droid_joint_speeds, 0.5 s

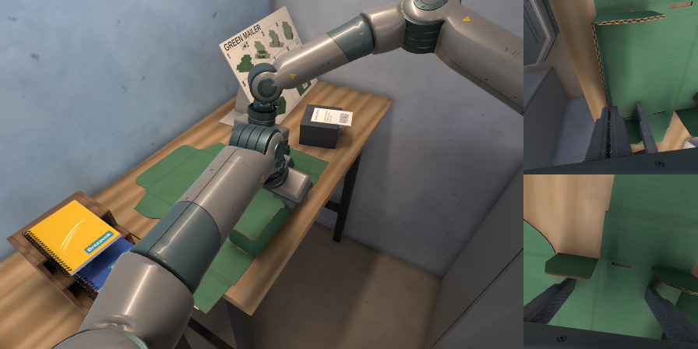R joints 108 27 -123 80 -59 61 -49, 705 -156 17, 0 21 -98, -100 1 0, 120. L joints 92 18 -90 99 -85 62 -10, 578 -108 61, 2 -47 -88, 100 -1 3, 3. Torso joints 621. Base. Camera 353 309 574, 43 -60 -67, -83 -56 -3

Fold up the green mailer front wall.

[0.05, -0.09, 0.01, -0.17, 0.02, 0.17, -0.06, 0.25, 0.00, 0.00, 0.00, 0.00, -0.01, 0.00, 0.00, 1.00, -0.001, 0.000, 0.000, 0.000]
